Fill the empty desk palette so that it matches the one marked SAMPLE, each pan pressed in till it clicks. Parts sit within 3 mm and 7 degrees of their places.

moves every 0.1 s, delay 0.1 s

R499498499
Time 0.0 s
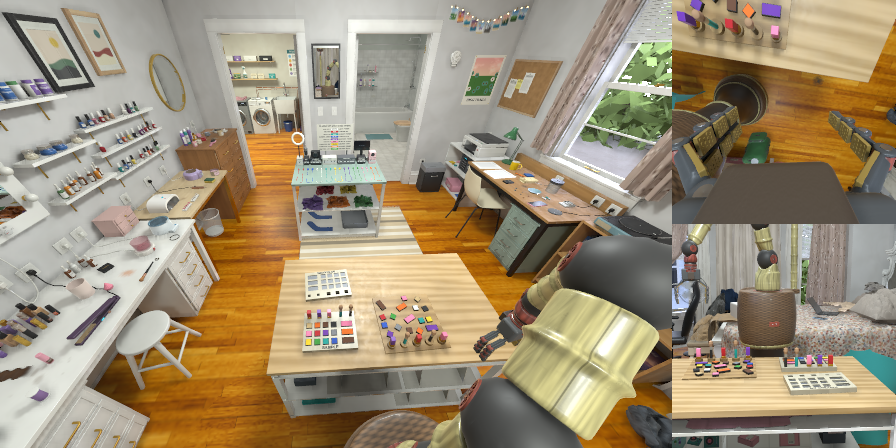C538 R642704339500600500597499525132e591556294

B503499500
B511498500
B522496500
B530494500
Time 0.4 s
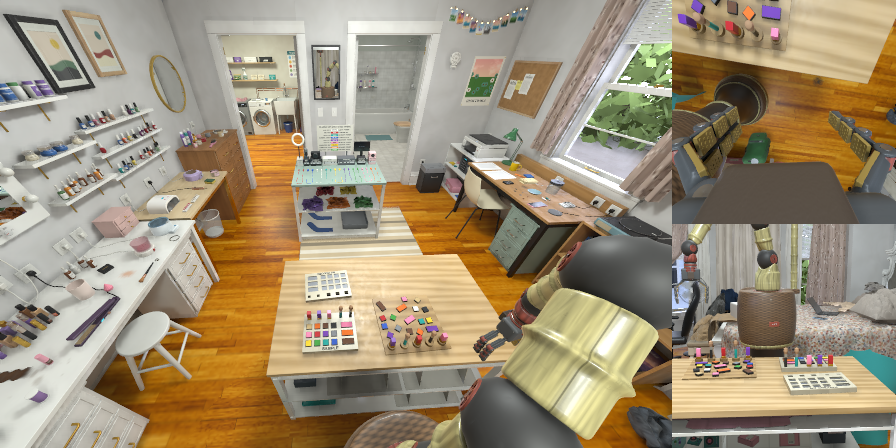C537 R642704340500600501597500525132e590556296

B534493500
B533493500
B528495500
B518497500
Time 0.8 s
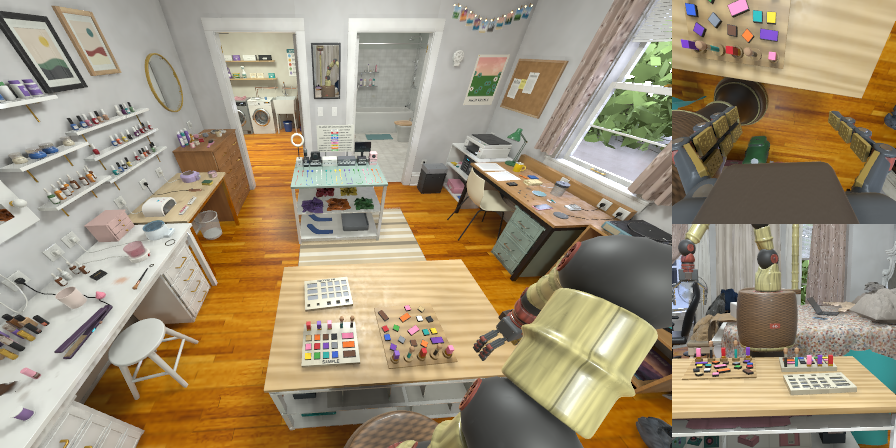C538 R642704339500600500597500525132e591556291

hold
hold
hold
hold
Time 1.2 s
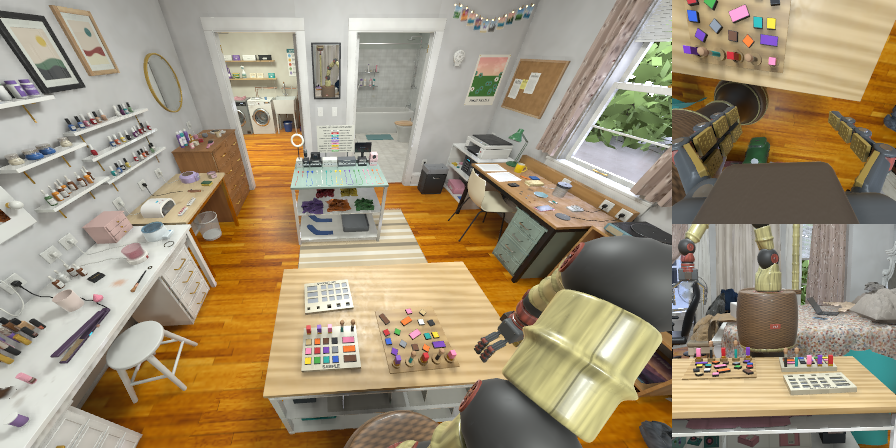C538 R642704338500600501597499525132e590556293

R499500503
hold
hold
hold
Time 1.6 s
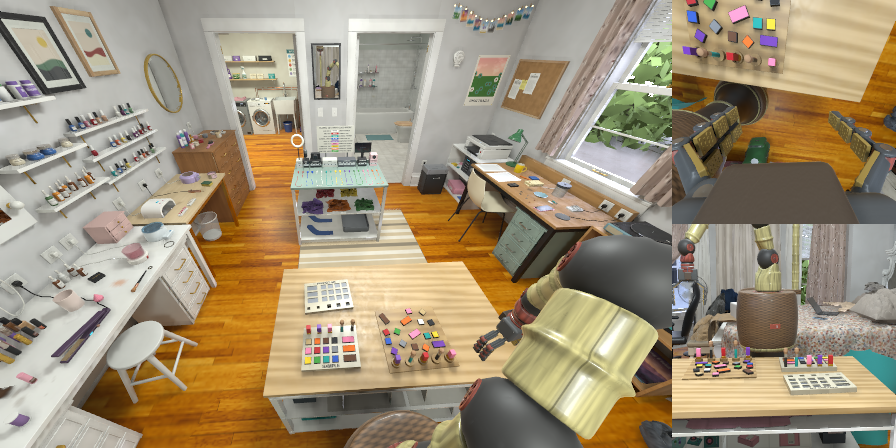C538 R642704339500600500597500525132e591556294

hold
hold
R491503505
R482508511
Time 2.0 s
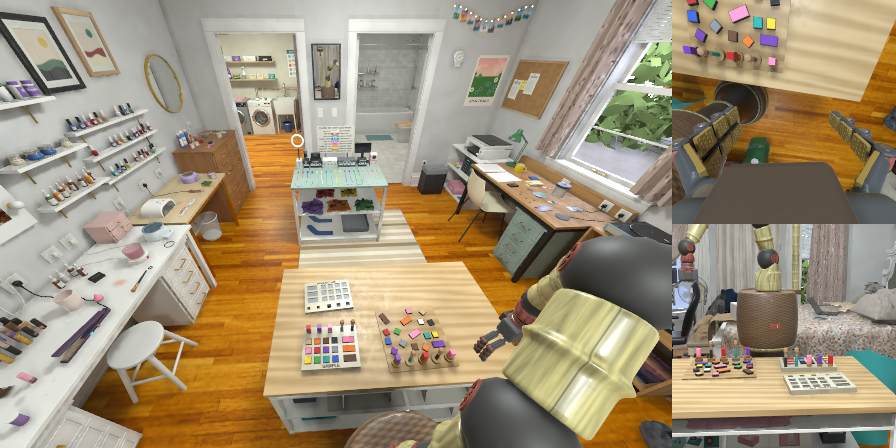C538 R642704339500600501597500525132e591556294

R473513517
R468515521
R465517523
R465517523
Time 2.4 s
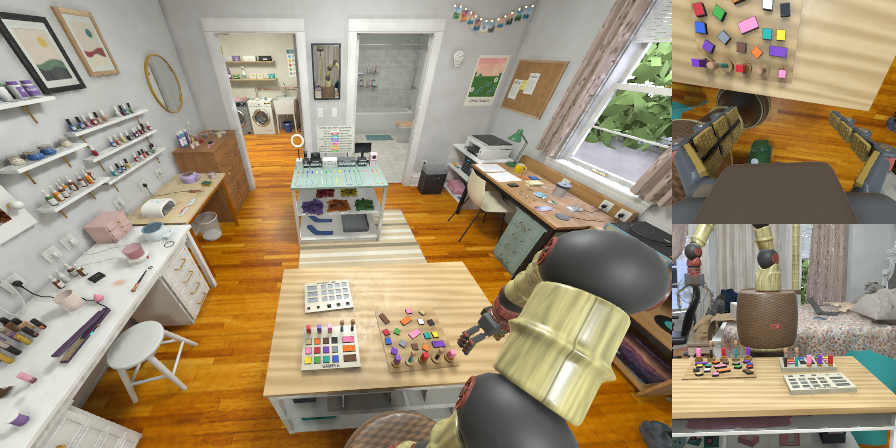C538 R633709346501600500597499525132e588558299

R465517522
R465517522
R465517523
R466517523
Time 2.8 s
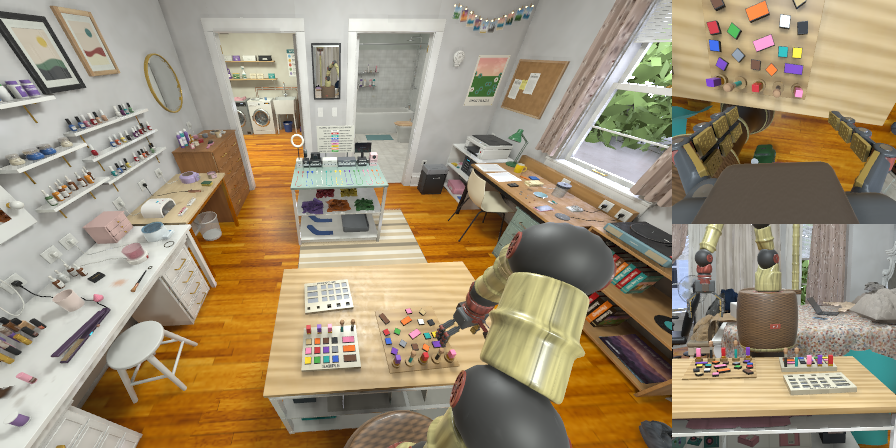C538 R617718357501600500597499525132e584562308

R466517523
R467516521
R474512517
R482507512
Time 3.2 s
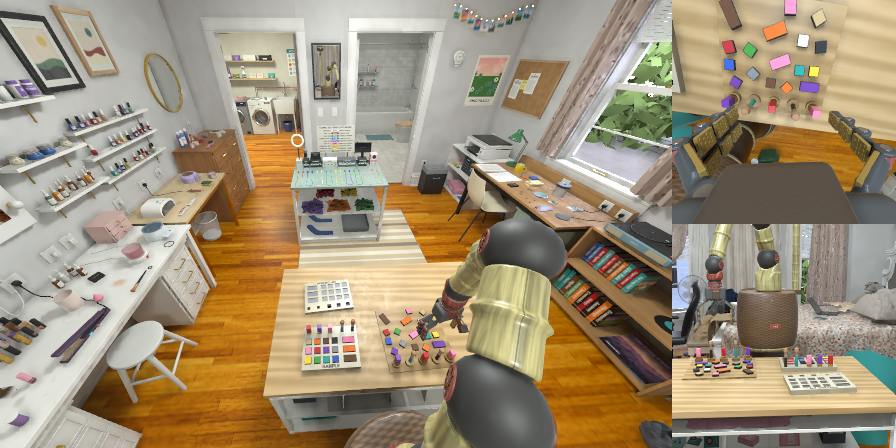C538 R604725366501600500597499525132e579567316

R490503505
R495500501500500501500
hold
hold
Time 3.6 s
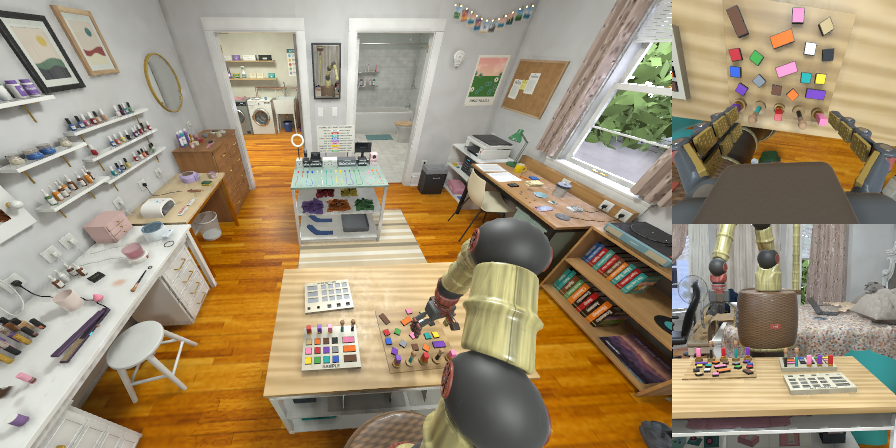C538 R601727368500600500597500525132e578568320

R499499499
hold
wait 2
R499497498
hold
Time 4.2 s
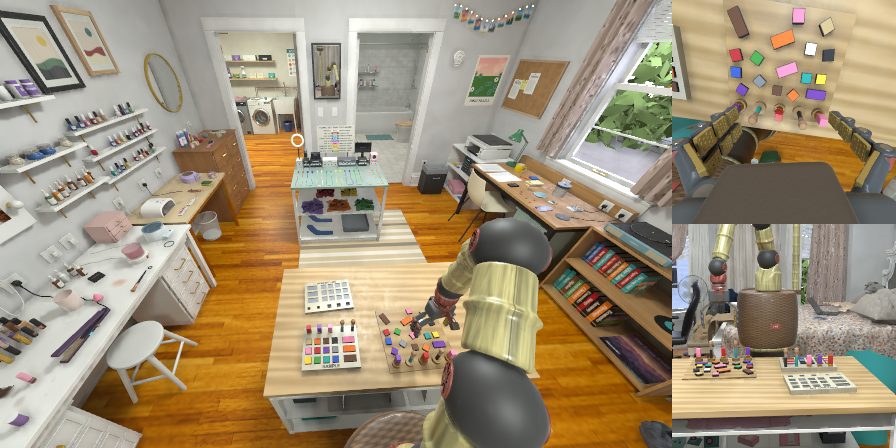C538 R600727369500600500597500525132e578569320

R499497498
hold
hold
R499500509500500500460
R498503520500500500460
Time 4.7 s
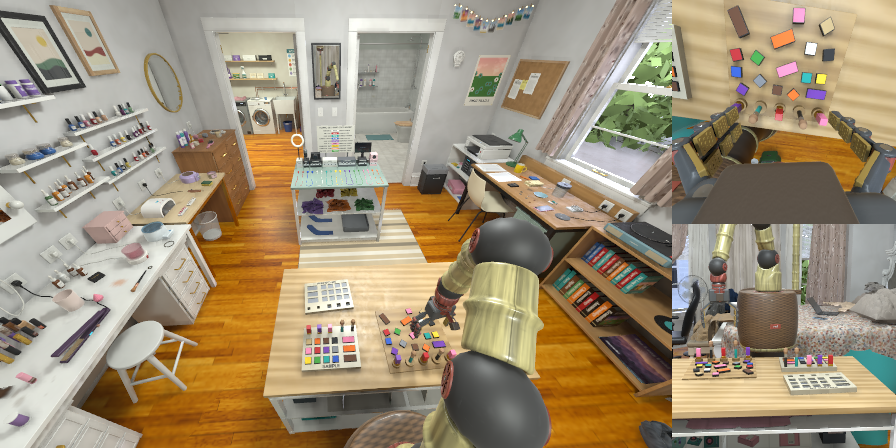C538 R600727368500600500597500525132e578568320

R497509525500498499460
R497515524500495499500
R497521519501493500500
R498524516501492500500
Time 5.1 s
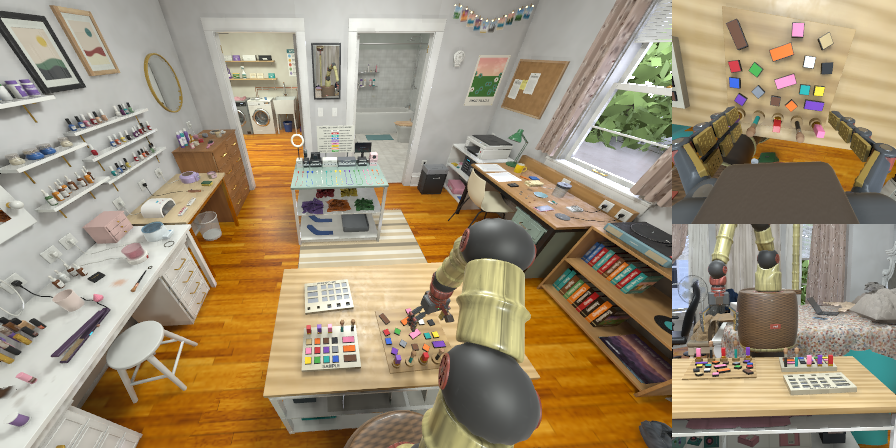C538 R600731377500600499596500528132e577574326

R499528509501491500500
R499530505501491500500
R499530501501491500460
R499527500501491500460
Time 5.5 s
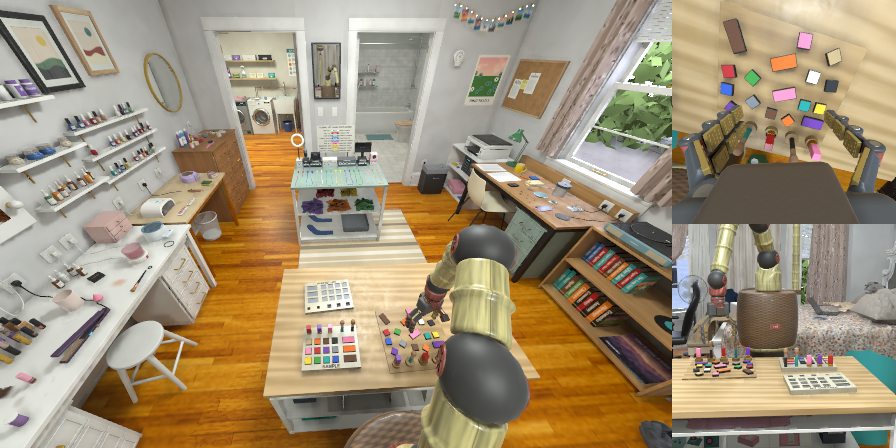C538 R599741382500600499592500538122e579584333

R499523499501492500460
R499518499501494500463
R499512498
R499507498
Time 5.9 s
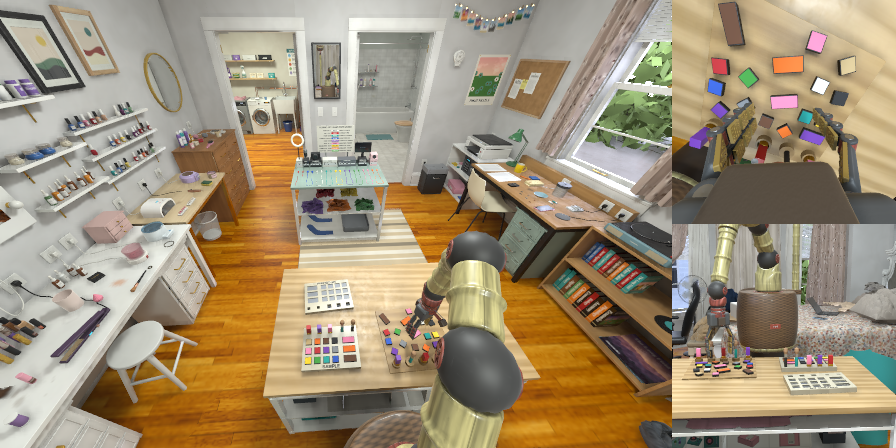C538 R599752383500600499587500549092e581591338

R500502499
hold
hold
hold
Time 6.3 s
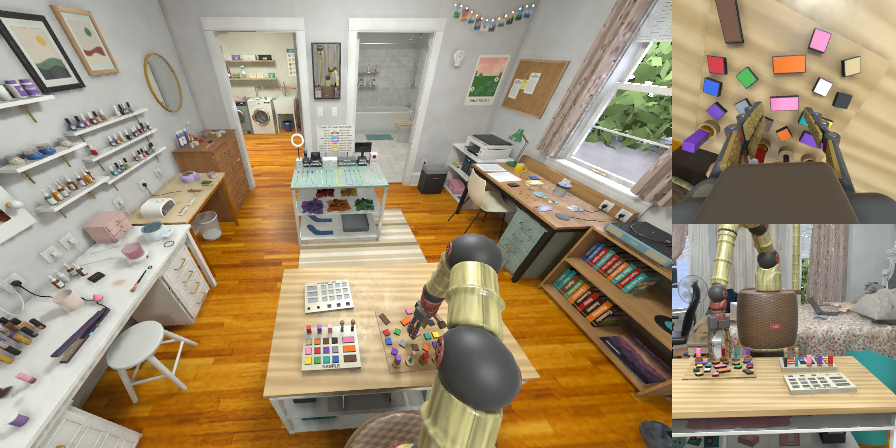C538 R599755383500600500587500550063e581593338

hold
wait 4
R499510501
R498521502
R498526501
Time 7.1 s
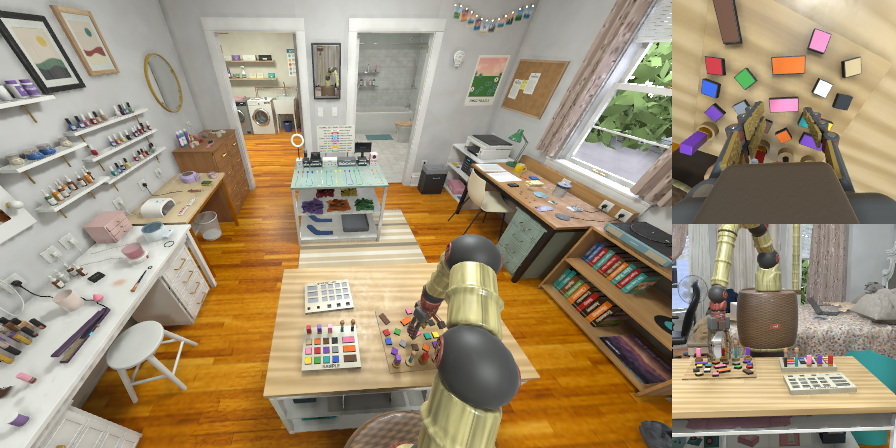C538 R599758384500600500587500550063e582594339

R499520501
R500513499
R499509498
hold
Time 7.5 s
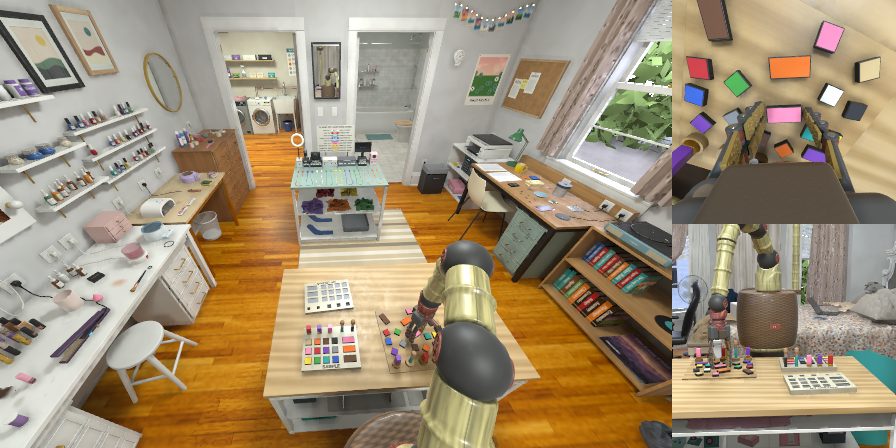C538 R599766383500600499587500550063e582602342

hold
R499503498
hold
R499502498
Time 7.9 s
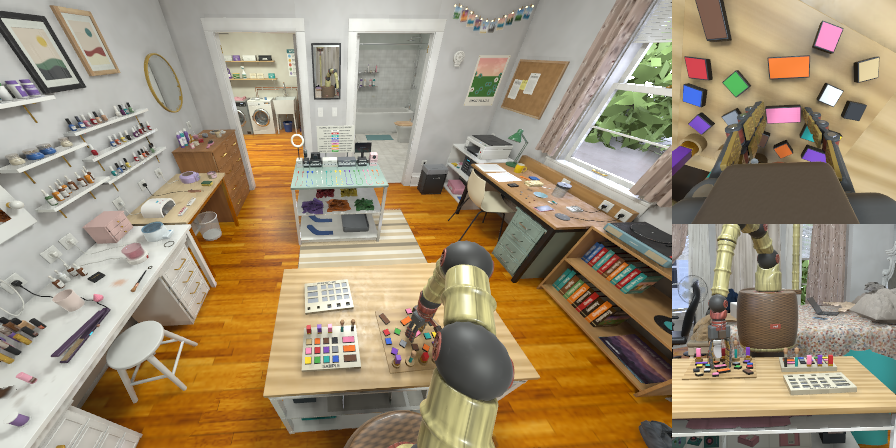C538 R599767385500600500587500550064e583603343

R498498498
R498494497
R498493498
hold
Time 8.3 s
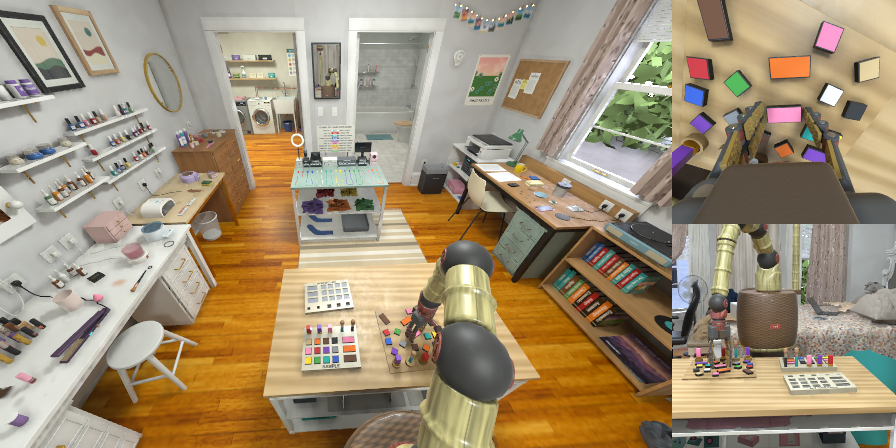C538 R599766383500600500587500550063e582602342

hold
hold
R500498499500500500483
hold
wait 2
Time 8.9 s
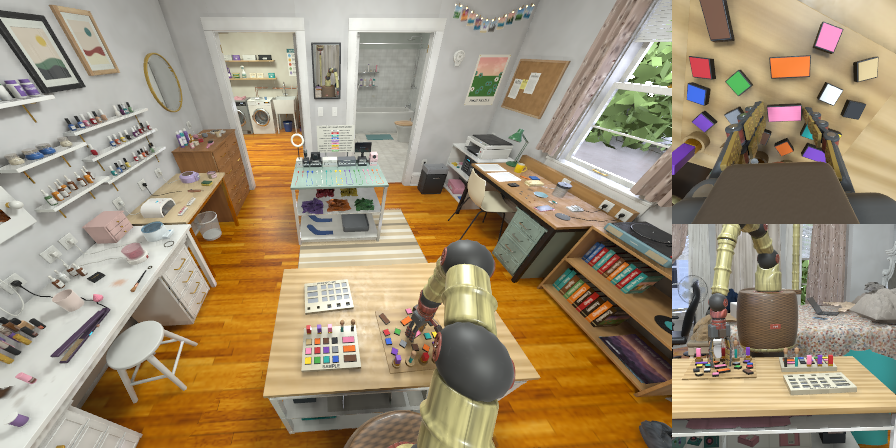C538 R599765384500600500587500550063e582601342

hold
hold
hold
hold
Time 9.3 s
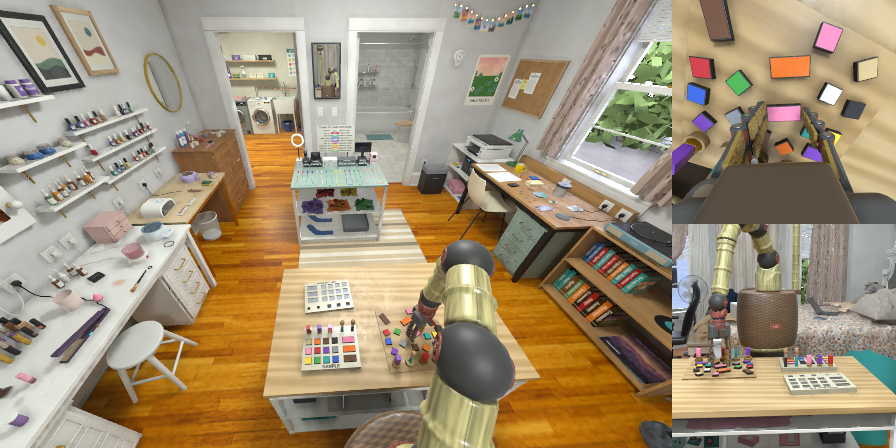C538 R599765384500600500587500550055e582601342

R499496499
R498488499
R495479501
R480477506500501500500
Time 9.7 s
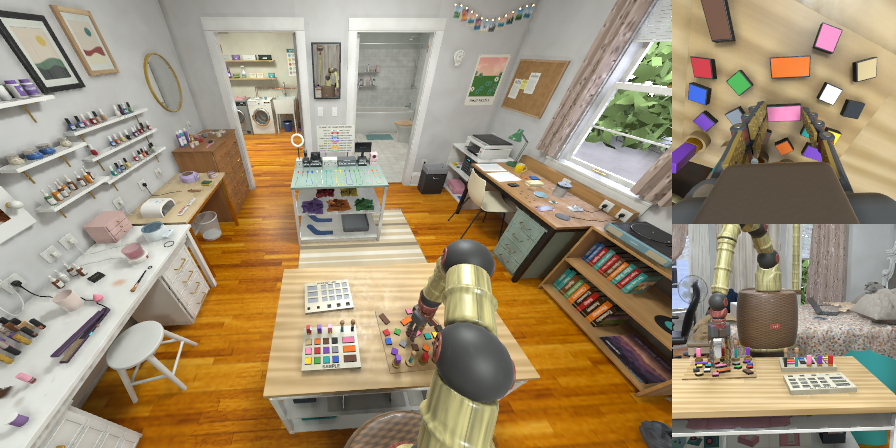C538 R598764383500600500587500550055e582600341

R464481512500503500500
R451489517500505500500
R447495519500505500500
R447499518500505500500
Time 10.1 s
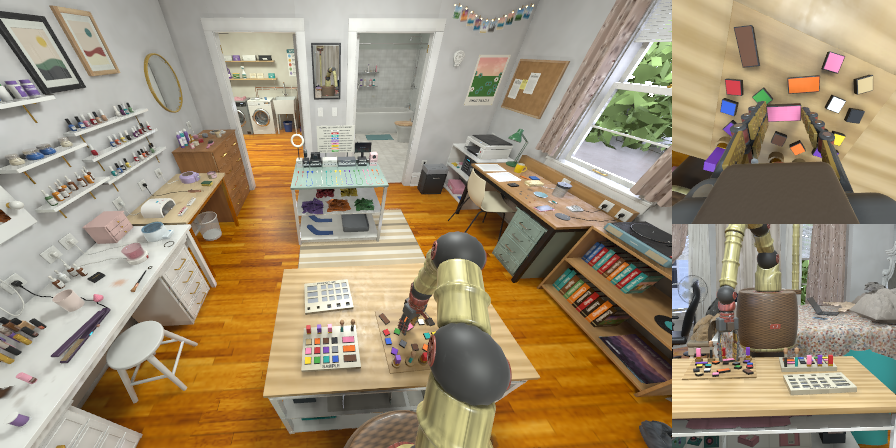C538 R586757389500600500589500547055e572595343

R448498518500505500500
R448498518501505501500
R447498518501505501500
R446499517500505501500
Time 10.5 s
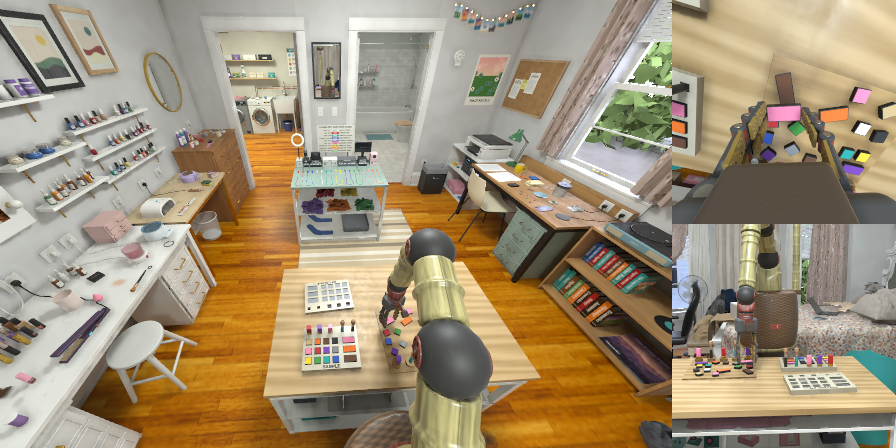C538 R565756396501600500592499540055e559596346

R446498519500504501500
R447499519501504501500
R447498519501505501500
R448499517500505500500
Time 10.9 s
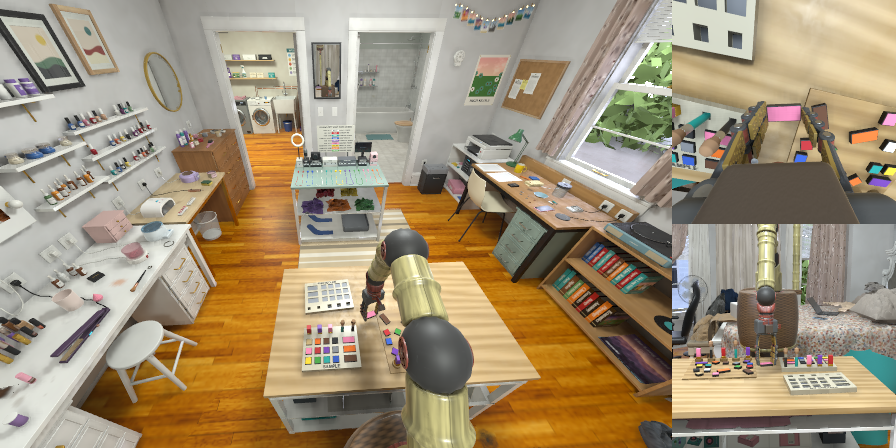C538 R544756404501600500594500534055e545598349

R448498519500505500500
R448499519501505501500
R447498519501505501500
R448498518501504501500
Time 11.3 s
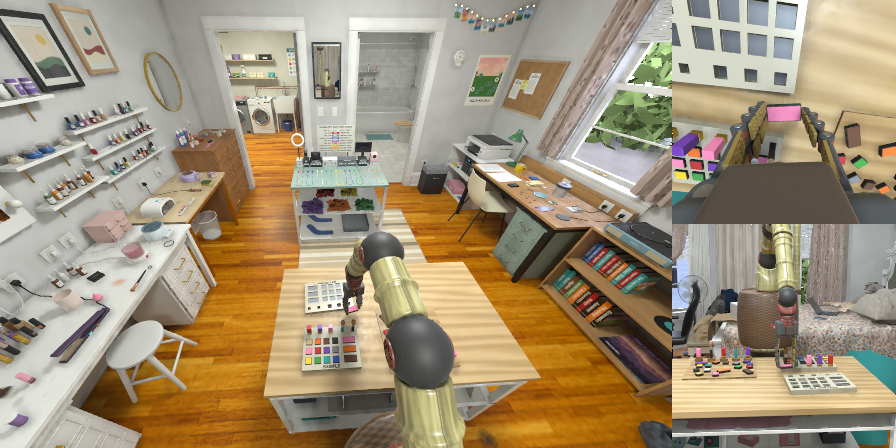C538 R522757412501600499596499527055e532603351

R448498519500505500500
R448499519500505501500
R448499519501505501500
R449499518501504501500
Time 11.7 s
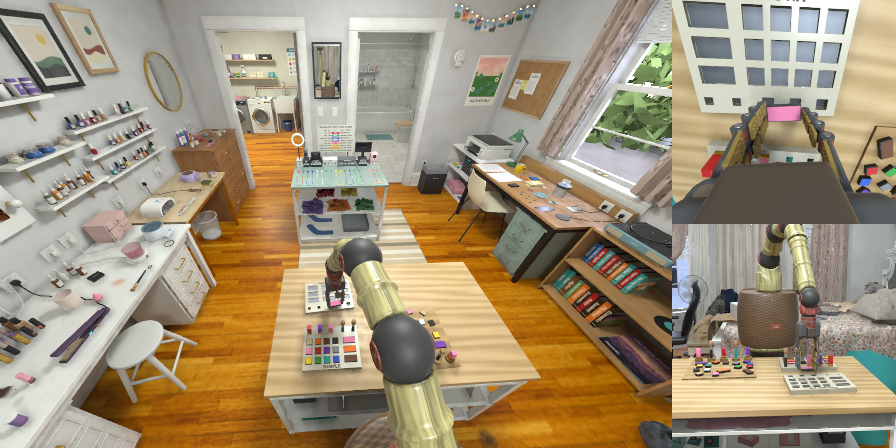C538 R501756420501600499598499520055e520610352

R450499518501505500500
R456501517501505501500
R464505513501504501500
R480507507501503501500
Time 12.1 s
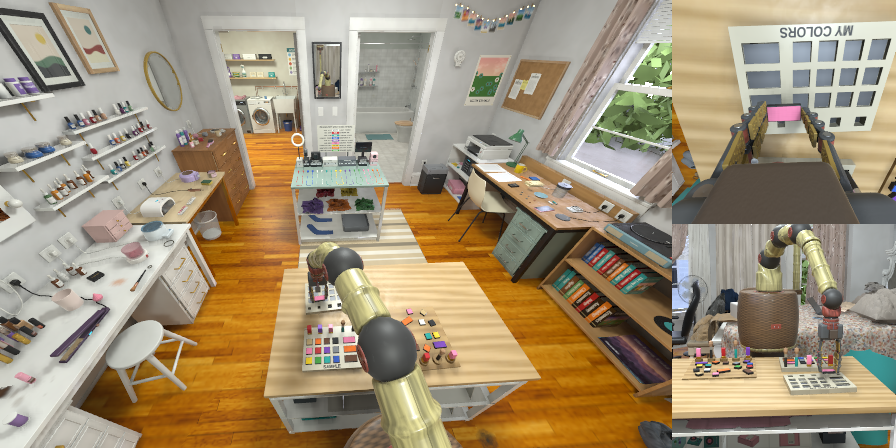C538 R482757426501600499599499514055e509619353

R493507502
hold
hold
hold
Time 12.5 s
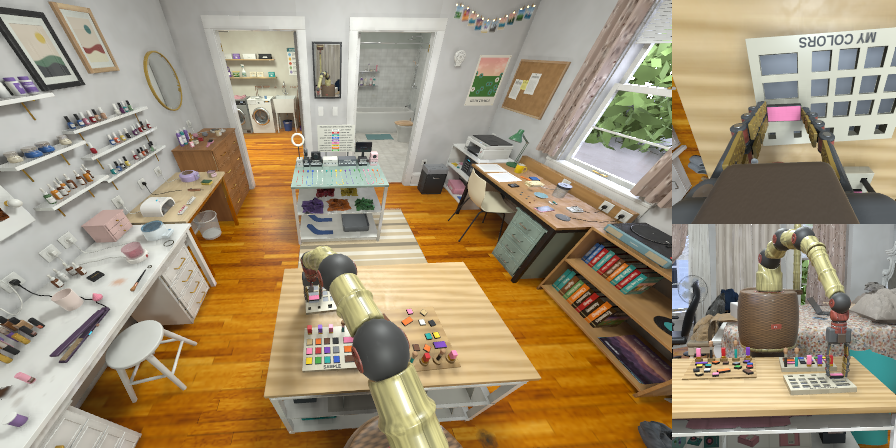C538 R475760429501600500599499511055e507625353

hold
R501499499
hold
R502499499
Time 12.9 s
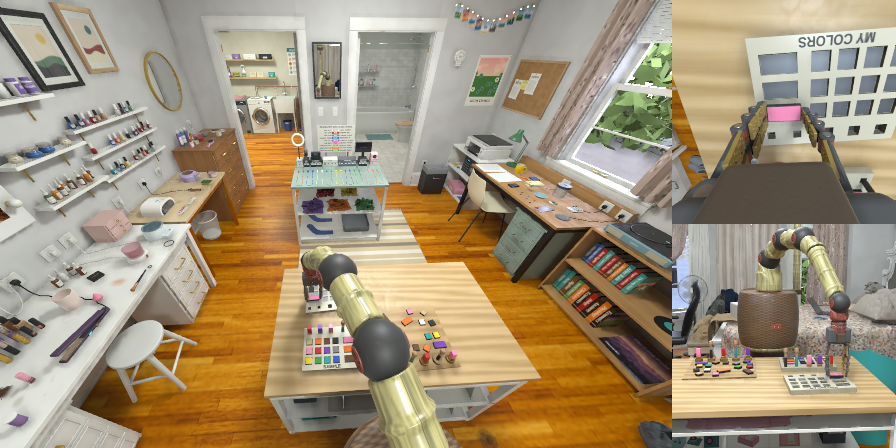C538 R475760429500600500599500511055e507625353

R503498499
R503498499
hold
hold
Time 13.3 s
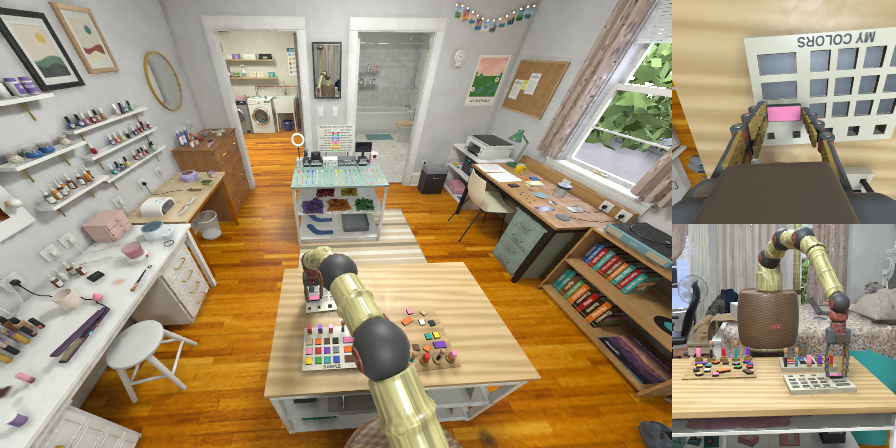C538 R475760429500600500599500511055e507625353

hold
hold
hold
hold
hold
hold
R501497499
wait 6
R500499496500498500500
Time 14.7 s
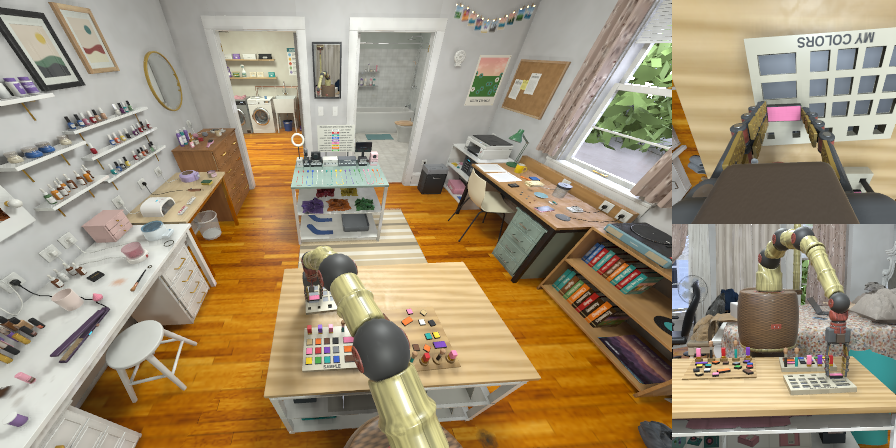C538 R475760429500600500599500511055e507624353

R498499494
R498499494500498500500
hold
hold
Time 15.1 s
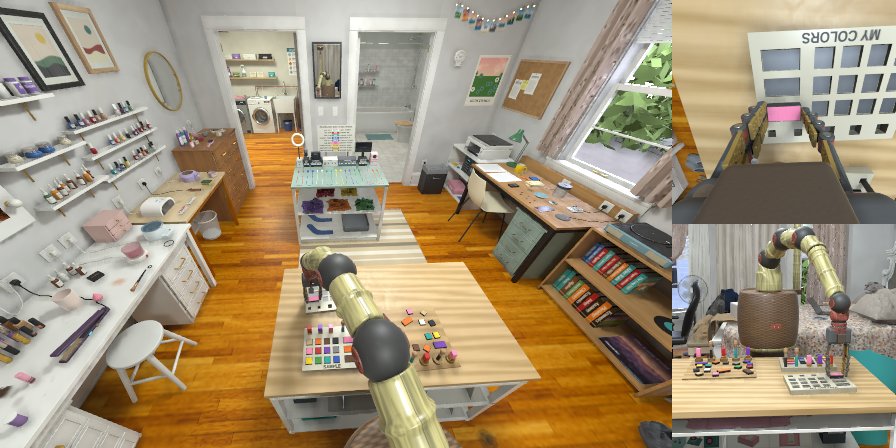C538 R474761428501600500599499513055e506624353

hold
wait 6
R500499499
R500501500
R500503499
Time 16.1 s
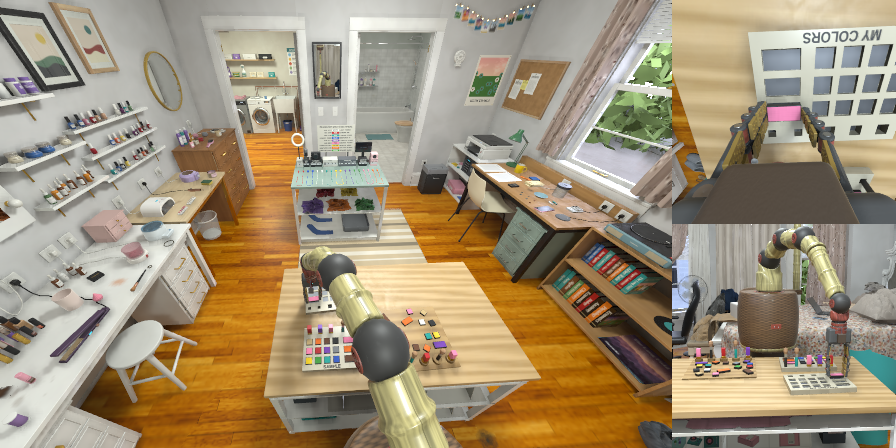C538 R474761428500600500599500514055e506624353

R501505499
R501505499
R502506499500501500500
hold
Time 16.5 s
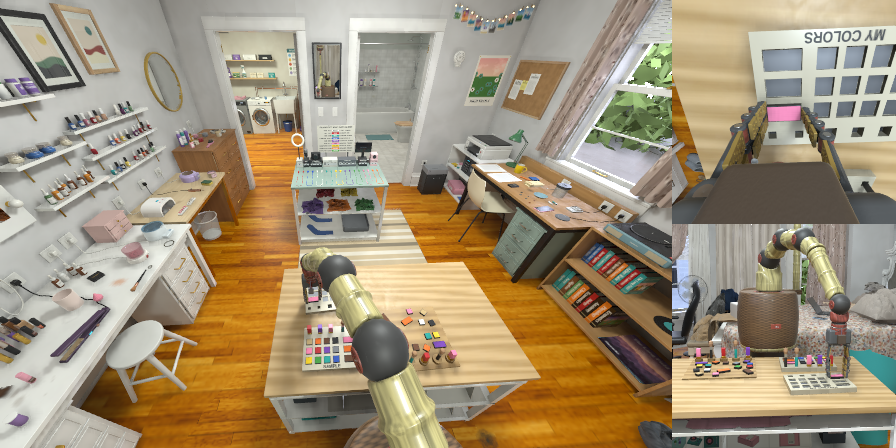C538 R473762429500600500599500514055e506626354

R501506499
hold
hold
R500502499500500499510
R500502499500500499507
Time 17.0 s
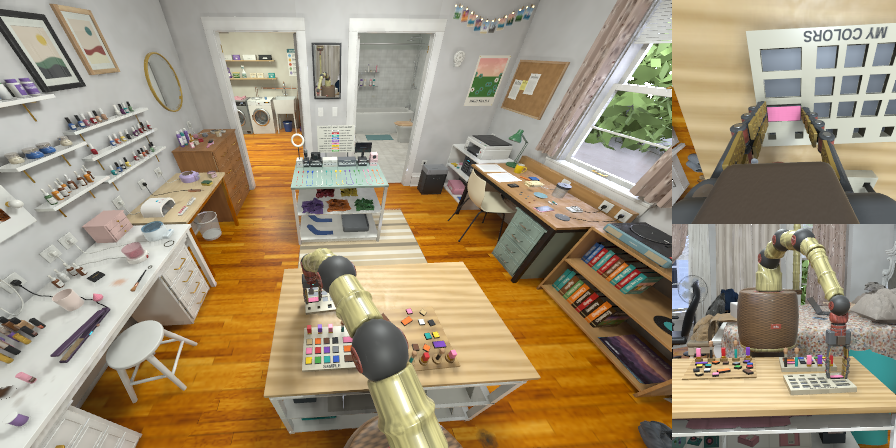C538 R473763429500600500599500513055e506627354

hold
hold
R502502499500500500500
R502501499
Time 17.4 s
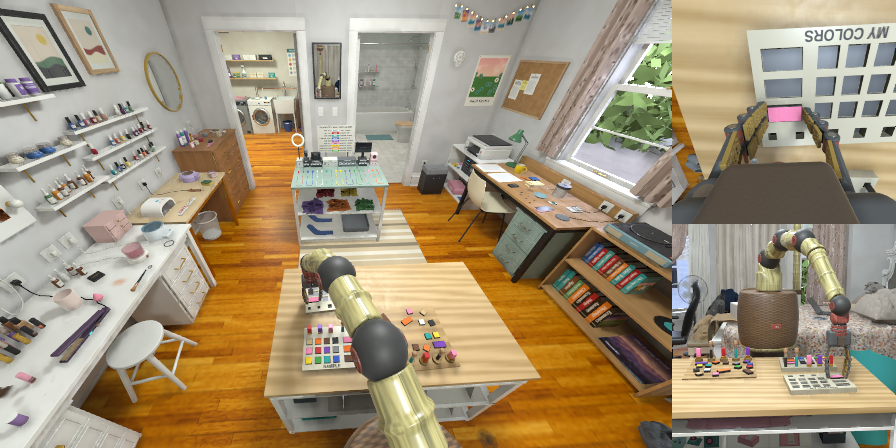C538 R473763428500600500599500513064e506627354

hold
hold
hold
hold
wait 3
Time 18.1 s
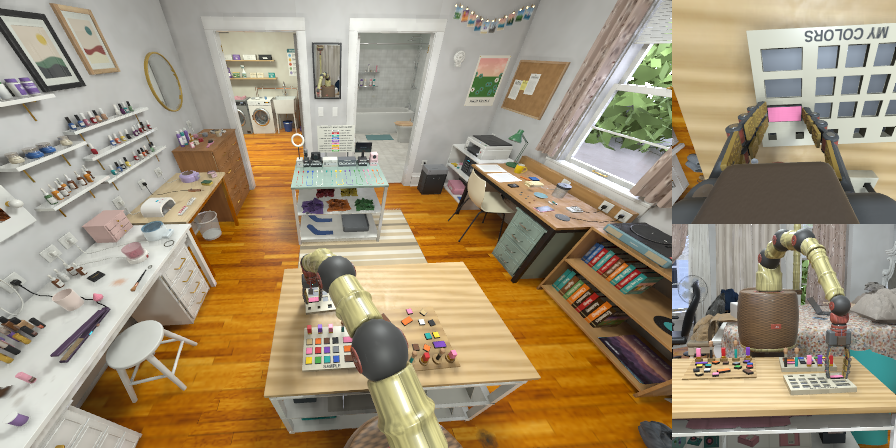C538 R474763428500600500599500513061e506627354

hold
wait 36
R502498499
R502491499
R494488498
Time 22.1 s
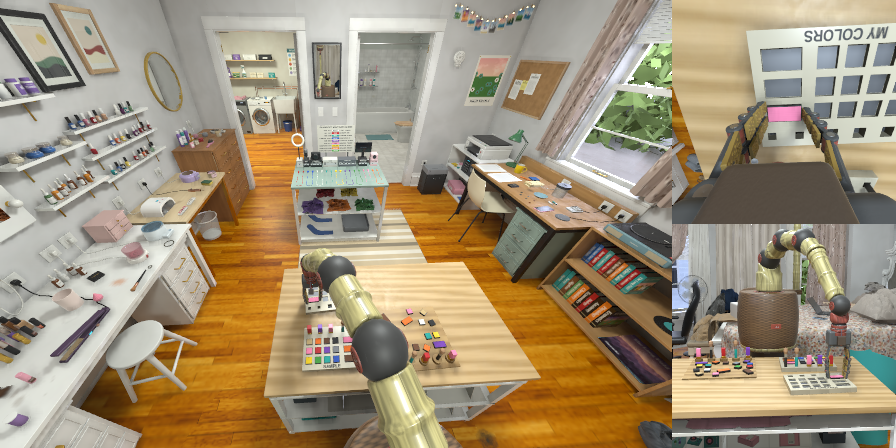C538 R474763428500600500599500513062e506627354

R478490497
R474502494
R484514496
R498517498
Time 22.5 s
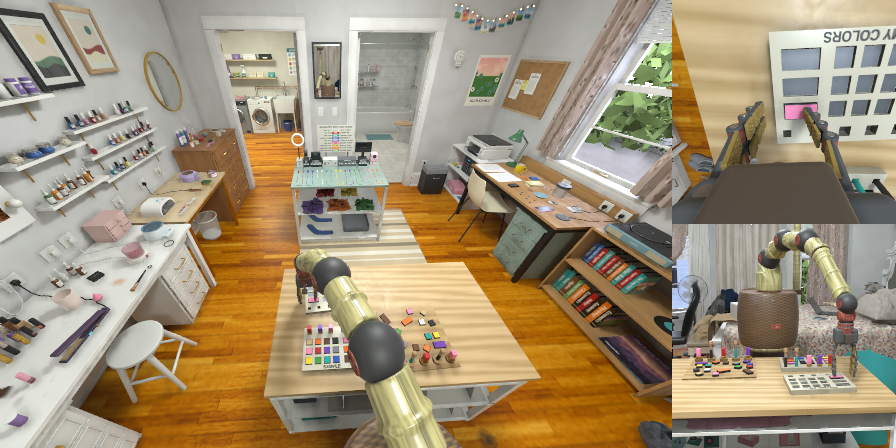C538 R467761427500600500599500513062e502627352

R501514499
R501514499
hold
hold
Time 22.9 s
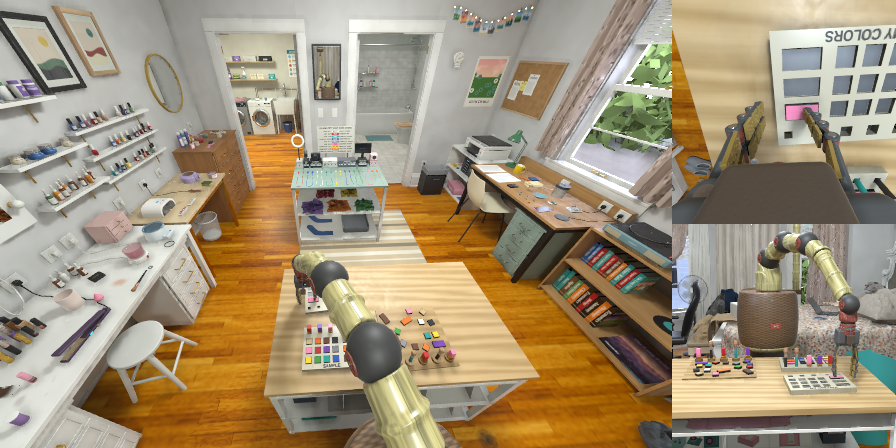C537 R465762429503600500599497512064e500631354

R501498498500499504471
R506484497
R522476491
R540473485
